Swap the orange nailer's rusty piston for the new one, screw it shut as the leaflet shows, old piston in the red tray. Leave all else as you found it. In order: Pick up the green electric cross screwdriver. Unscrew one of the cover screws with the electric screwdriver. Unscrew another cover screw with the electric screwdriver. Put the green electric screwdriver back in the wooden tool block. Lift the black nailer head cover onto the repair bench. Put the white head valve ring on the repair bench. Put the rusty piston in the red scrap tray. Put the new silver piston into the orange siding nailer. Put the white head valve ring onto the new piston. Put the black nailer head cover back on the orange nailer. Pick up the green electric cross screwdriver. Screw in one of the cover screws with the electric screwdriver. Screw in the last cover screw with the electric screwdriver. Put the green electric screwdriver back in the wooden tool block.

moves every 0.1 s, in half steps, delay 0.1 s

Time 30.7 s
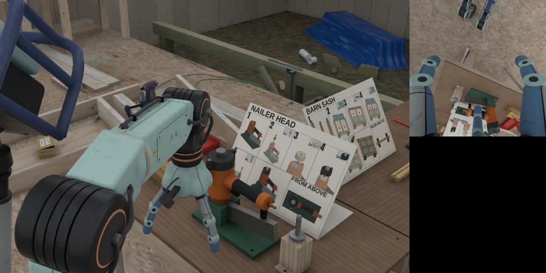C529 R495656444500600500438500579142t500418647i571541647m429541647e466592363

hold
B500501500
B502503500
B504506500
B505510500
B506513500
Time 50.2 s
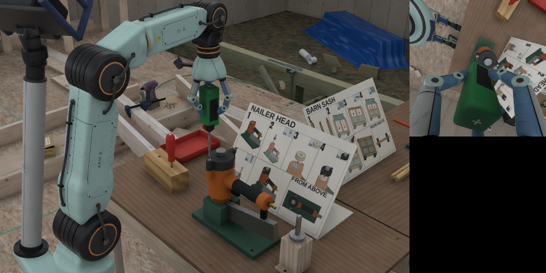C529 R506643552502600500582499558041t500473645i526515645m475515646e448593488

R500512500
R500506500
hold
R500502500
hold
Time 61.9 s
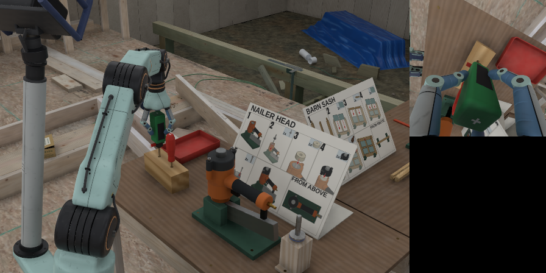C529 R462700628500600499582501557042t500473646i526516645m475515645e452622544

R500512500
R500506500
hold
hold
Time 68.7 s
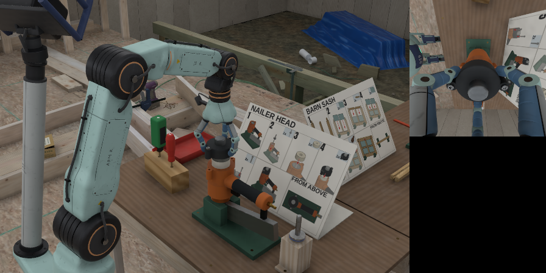C529 R513677560500600500598500521074t500456646i539522646m460523646e456596497

R406490505
R397500505
R397506505
R404524504
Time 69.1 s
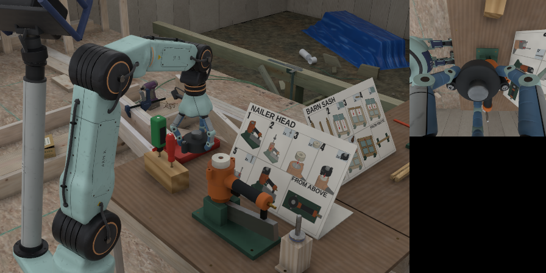C529 R493673561500600499598500522074t500456646i538522646m460523646e449593489

R419548502
R447574503
R472594502
R491602500
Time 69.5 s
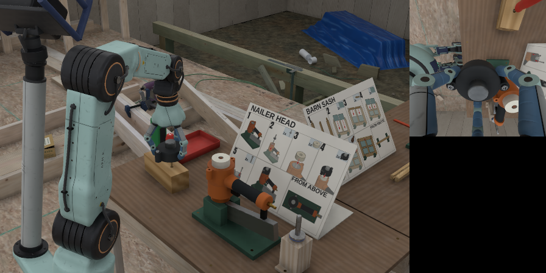C529 R476683562501600499598500522074t500456646i538522646m460523646e447592486

R498602499502500501500
R501602498
R501602498
R501602498
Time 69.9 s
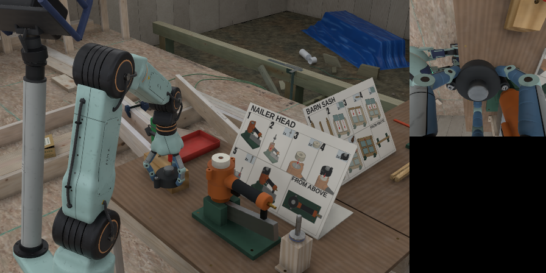C529 R475703562500600500598500522074t500456646i538522646m460523646e451594495

R498600499
R498592499
R501578498
R501554498
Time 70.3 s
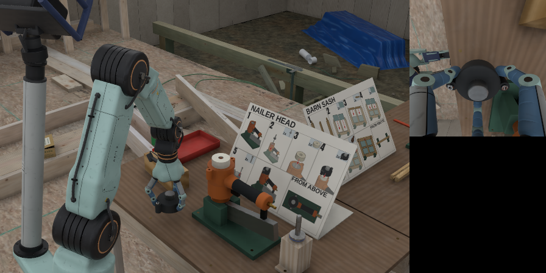C529 R475728562500600500598500522074t500456646i538522646m460523646e457600509

R500532500
R500518500
R500512500
hold
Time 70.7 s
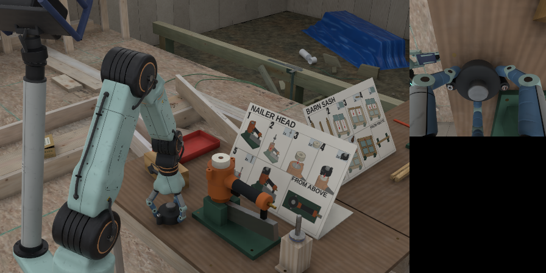C529 R475737562500600500598500522074t500456646i538522646m460523646e460603515

hold
R500498500
hold
R500500500t500513498i484492497m517489497
Rt500504499i494497499m506496499
Rt500499500i501500500m499501500
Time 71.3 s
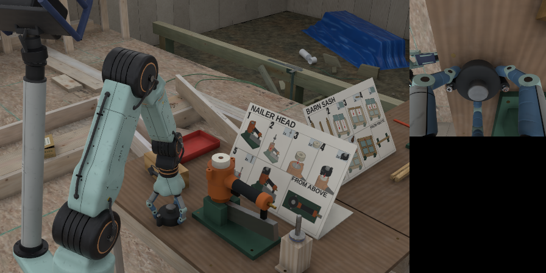C529 R475738562500600500598500522074t500456646i538523646m460523646e460604516

Rt500497500i503501500m497502500
Rt500495500i504502500m496502500
Rt500493500i506503500m495503500
Ri504503500m497502500
Rt500497500m499501500
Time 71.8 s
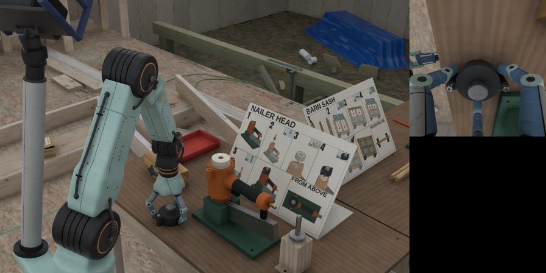C529 R475738562500600500598500522086t500449646i544525647m455526646e460604516

R500498500m501500500
R500488500
R500472500t500506500i495497500m505497500
R500444500t500501500i499499500m502499500
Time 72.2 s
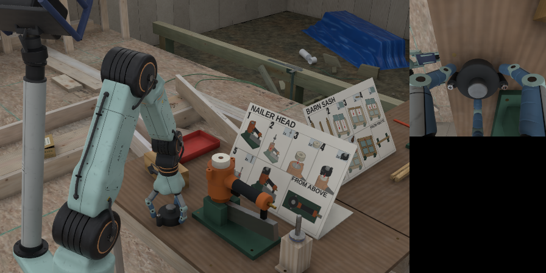C529 R475736562500600500598500522088t500448646i545526647m455526646e460603515

R500418500t500506500i493495500m507496500
R500402500t500504500i496497500m504498500
R500396500t500505500m504497500
R502394501t500505500i496498500m504497500
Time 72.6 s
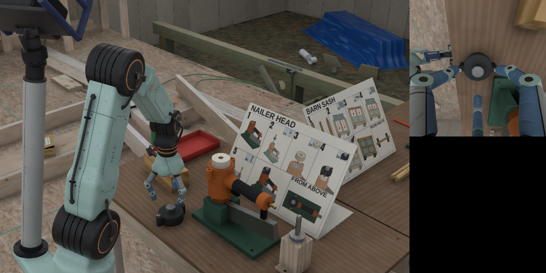C529 R475718562500600501598500522076t500454646i539522647m460523646e455597503

R499392502t500505500i496498500m504497500
R499392502t500503500i496498500m504498500
R502392501t500510498i487493497m512493497
R515394501t500504499i495497499m505498499
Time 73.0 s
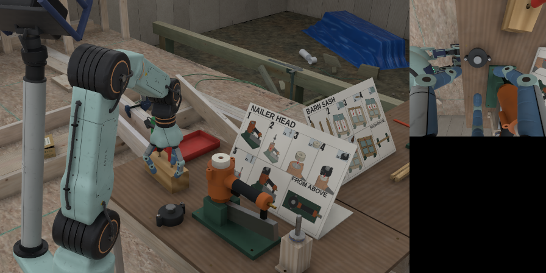C529 R475694562500600501598500522066t500459646i535520647m464520646e449593490

R531400500t500500501i502501500m499501500
R561426499m495503502
R589454497t500497501i505503501
R605480496
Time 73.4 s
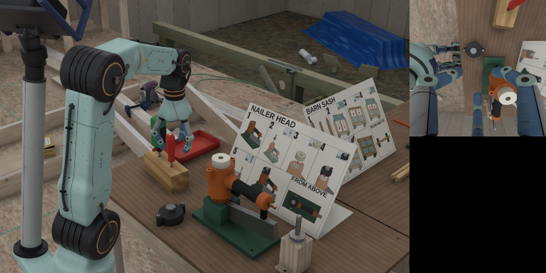C529 R484675562500600501598500522063t500460647i534520646m466520646e447592485

R609494496
R605500496
R596506496
R564522496
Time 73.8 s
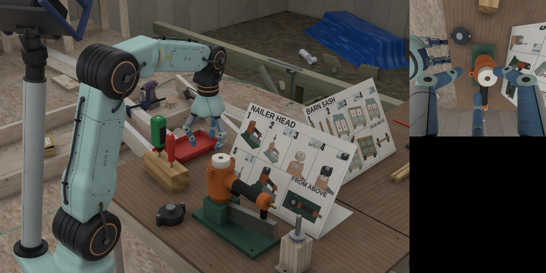C529 R507673561499600500598501522064t500460647i535520646m465520647e452594494

R534534499
R513530500
R504518500
R500510500
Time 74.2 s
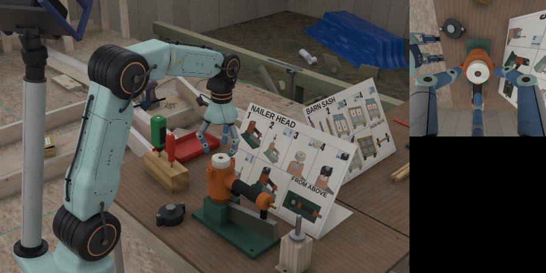C529 R514678560499600500598501522064t500460647i535520646m465520647e457596498

R500504500
hold
hold
R500508500
R500520500
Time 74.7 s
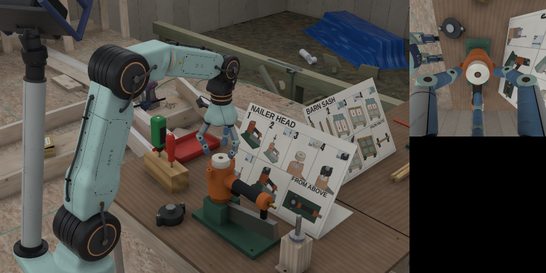C529 R514679560500600500598500522064t500460647i535520646m465520647e457596498

R501532498
R501538498
R500532500
R500522500
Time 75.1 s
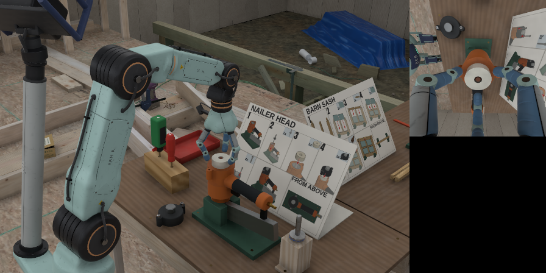C529 R514685560500600500598500522064t500460647i535520646m465520647e458597499

R500512500
hold
hold
Rt500505500i496498500m505497500
hold
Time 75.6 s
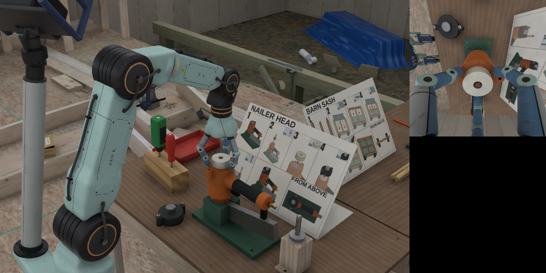C529 R514689560500600500598500522064t500460647i535520646m465520647e459597500

Rt500505500i496498500
Rt500505500i496498500m505497500
Rt500505500i496498500m505497500
Rt500505500i496497500m501500500
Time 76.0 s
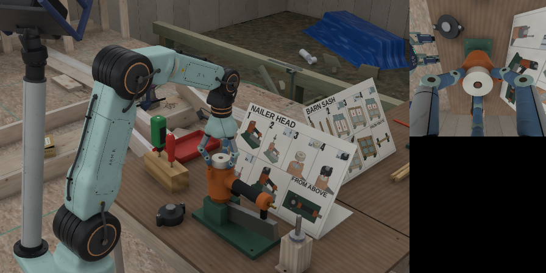C529 R514688560500600500598500522053t500466647i530518646m471517647e459597500

Rt500501499i500499500m501499499
Rt500506498i494496498m508495497
Rt500511496i487493495m515491494
Rt500515495i483490493m519489492
Rm517489494
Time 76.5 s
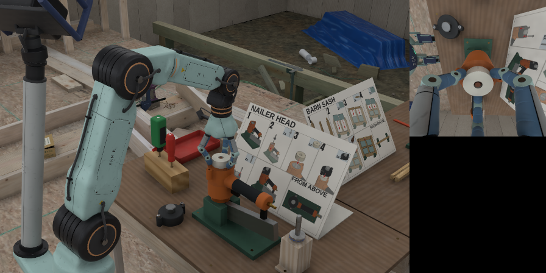C529 R514689560500600500598500522049t500468646i529517646m472516646e459597500

Rm517490494
Rt500513496i484491494
hold
hold
R500488500
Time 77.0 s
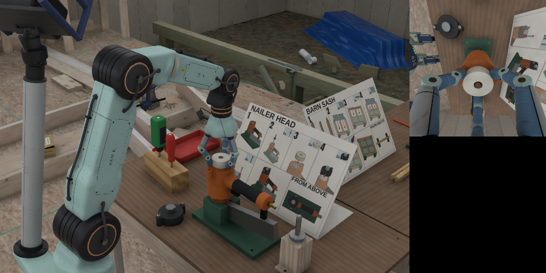C529 R514689560500600500598500522048t500468646i528517646m472516646e459597500

R500472500
R500458500
R498450499
R493448492500494500500
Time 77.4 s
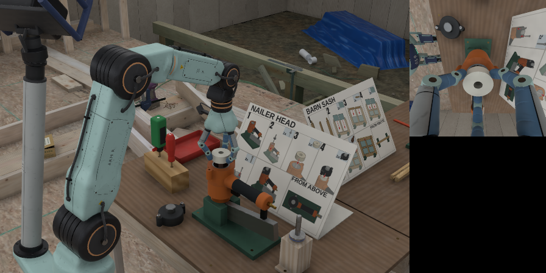C529 R514683560500600500598500522048t500468646i528517646m472516646e458597499

R487456480500488500500
R474474463500478500500
R462492446500470500500
R459498439500466500500
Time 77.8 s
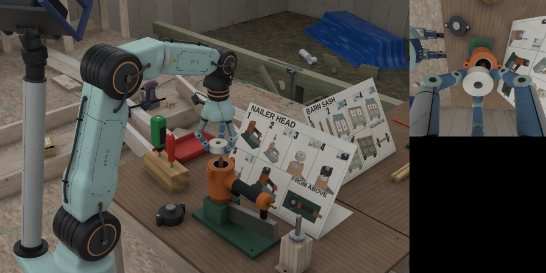C529 R511674556500600500595500531048t500468646i528517646m472516646e453594493

R459500439500466500500
R460504440500466500500
R461512443497466501500
R466532452497472501500
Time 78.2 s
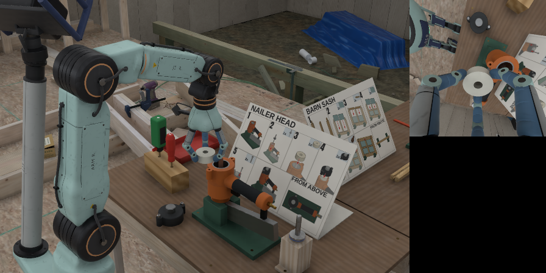C529 R502675542500600501584499555048t500468646i528517646m472516646e442591482

R472556462499478502500
R485580477
R496594491
R500600500498500499500
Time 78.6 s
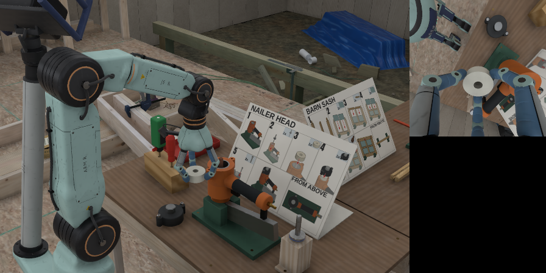C529 R496686534500600501574500568048t500468646i528517646m472516646e438591478

R500602500
R498600499
R498600499
R500600500
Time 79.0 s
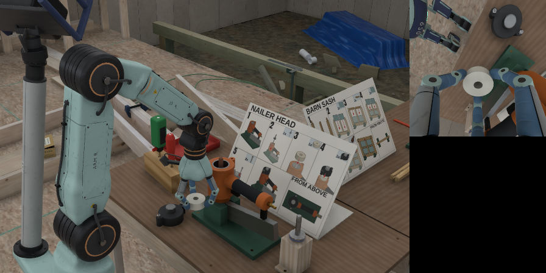C529 R496709534500600500574501568048t500469646i528517646m472516646e447592487

R500598500
R498588499
R501574498
R501550498
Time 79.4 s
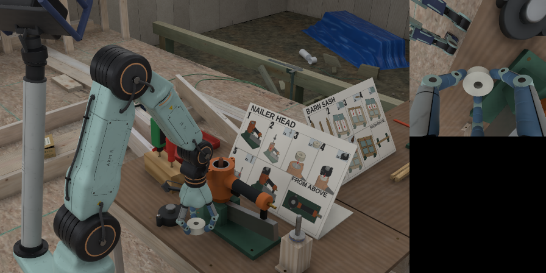C529 R496731534500600499574501568048t500469646i528517646m472516646e460597499

R500532500
R498520499
R500512500
hold
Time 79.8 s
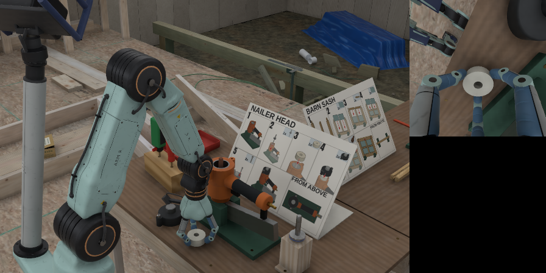C529 R496739534500600500574500568048t500469646i528517646m472516646e466601504

R500502500
hold
hold
Rt500510497i488493496m513493496
Rt500503499i496498499m505497499
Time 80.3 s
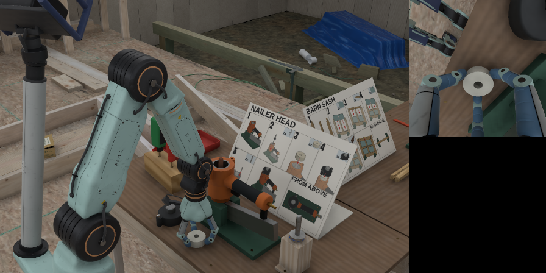C529 R496740534500600500574500568048t500469646i528517646m472516646e466601505

Rt500499500i501500500m499500500
Rt500497500i503501500m497501500
Rt500495500i504502500m496502500
Rt500494500i505503500m495503500
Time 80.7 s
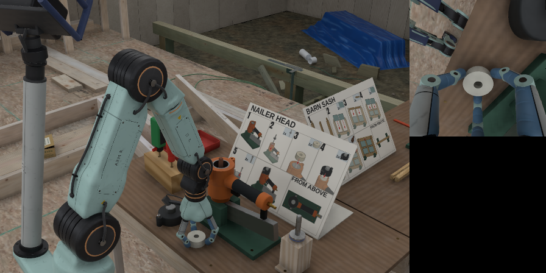C529 R496740534500600500574500568052t500466646i530518646m470517647e466601505

Ri503502500
Rt500498500m498501500
R500498500
R500488500
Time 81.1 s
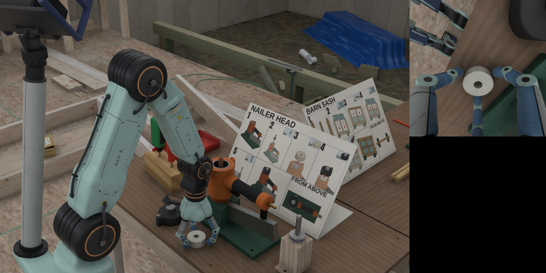C529 R496740534500600500574500568062t500461646i534520646m466519647e466601505

R500472500t500506500i496497501m506497500
R500446500t500512500i490494501m511494500
R500420500t500512500m511494500
R500404500t500512500i489494500m511494500
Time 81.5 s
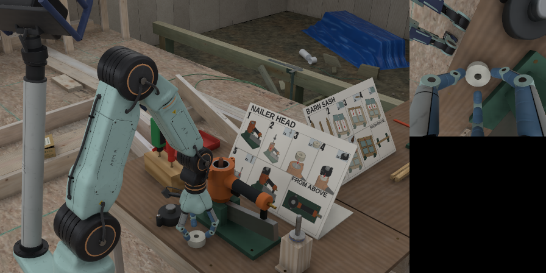C529 R496733534500600500574500568053t500466646i531518647m470517647e461598500

R499398502t500502500i496498499m503498499
R501396503t500506498i491495497m509495497
R502392501t500501500i498498499m502499499
R500394500t500507498i492495497m508496497
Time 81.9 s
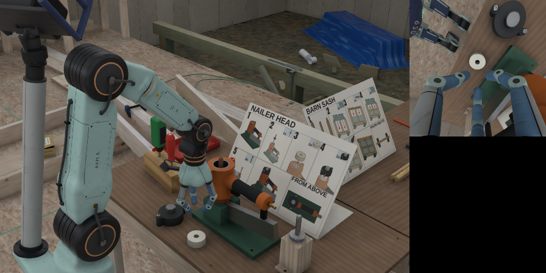C529 R496708534501600500574499568029t500477646i520512646m481511645e447593487

R500392500t500501501i500500501m499500501
R503394504t500502499i497498499m503498499
R504398509499502502500t500497501i503502502m497502502
R515416523499510502500t500503499i496498499m504498499
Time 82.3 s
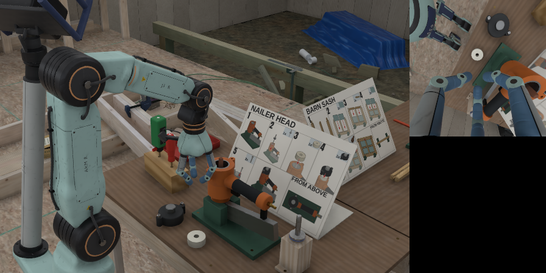C529 R496684534500600500574499567023t500480645i517510645m484509645e438591478

R528440538500522500500t500508497i490495496m510495496
R538466554500530500500t500512495i485492492m514492492
R543486562500536500500t500497502i504502502m495503502
R545498567500538500500
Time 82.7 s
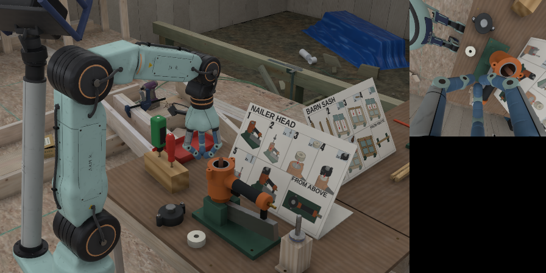C529 R501673541500600500583499556007t500486643i509506642m491505642e441591481

R543502566500536500500
R540502560500534500500i505503502
R535504551503532499500
R523516534503520499500
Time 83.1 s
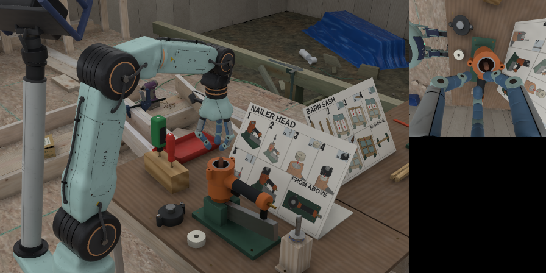C529 R511672555500600499595500531025t500479647i518510646m482511646e453594493

R512528517500508500500
R505526507
R501516503
hold
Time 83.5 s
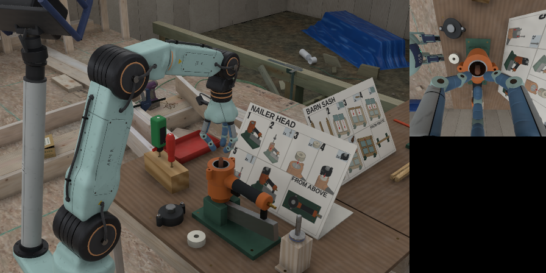C529 R514677561500600500598500522026t500479647i518510646m482511646e457596498

hold
hold
R501512498
R502524496
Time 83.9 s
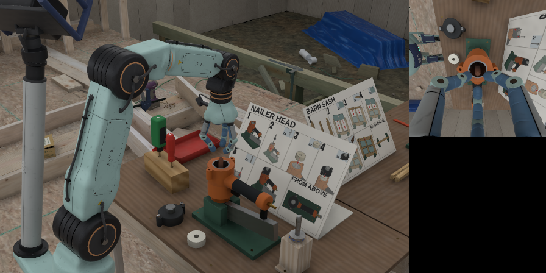C529 R514678561500600500598500522026t500479647i518510646m482511646e457596498

R501536498
R500544500
R500538500
R501526498
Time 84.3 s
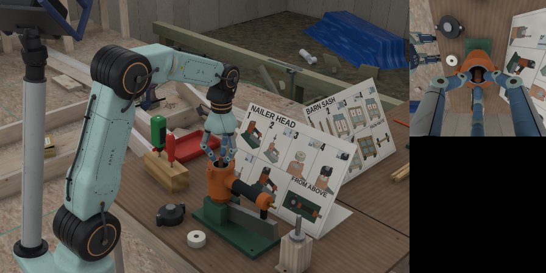C529 R514686560500600500598500522026t500479647i518511646m482511646e458597499

R501514498
hold
hold
Rt500505500i496498500m504498500
hold
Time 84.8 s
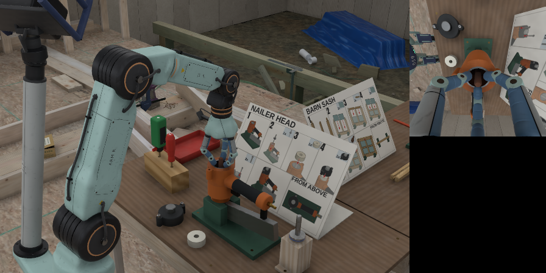C529 R514689560500600500598500522026t500479647i518510646m482511646e459597500

Rt500505500i496498500m504498500
Rt500505500i496498500m504497500
Rt500505500i496498500m504497500
Rt500505500i496497500m504497500
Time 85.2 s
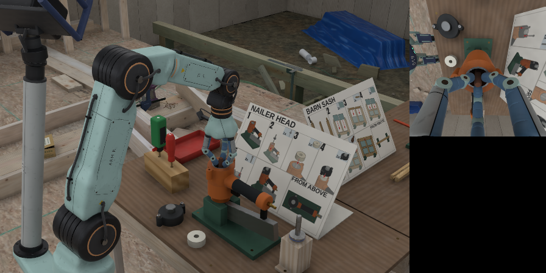C529 R514689560500600500598500522015t500486647i514508647m486508647e459597500

Rt500501500i496497500m504498500
Rt500501500i499499500m501500500
Rt500509495i489494494m510494494
Rt500518490i480489486m519489487
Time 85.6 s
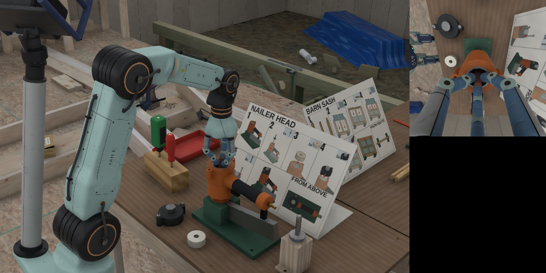C529 R514689560500600500598500522011t500487648i512507648m488507647e459597500

Rt500523486i474485480m525485481
Rt500521487
Rt500515492i482488487m518490488
Rt500514492i482489488m517490489
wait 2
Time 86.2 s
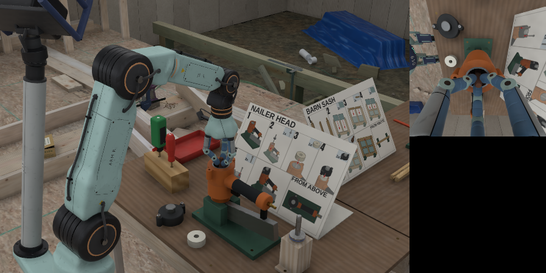C529 R514689560500600500598500522008t500489646i511507646m490506646e459597500

R500488500
R500476500
R497468501
R499458502
